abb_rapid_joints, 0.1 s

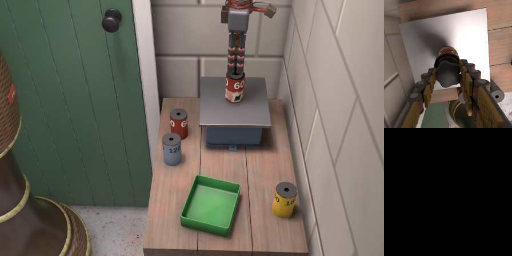R joints -2 61 14 45 0 59 -164, 843 34 264, 1 0 -100, -24 -97 0, 38. Torso joints 388. Camera 641 -971 976, 5 72 -69, 100 -8 -1
MoveAbsJ [-2.4,61.5,14.0,44.8,-0.1,58.9,-163.6], vmax, fine, tool0;
g_MoveTo 38.3;
Set_torso [387.9];

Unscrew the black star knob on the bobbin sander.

MoveAbsJ [-2.4,61.2,14.0,44.9,-0.1,59.1,-168.3], vmax, fine, tool0;
g_MoveTo 27.9;
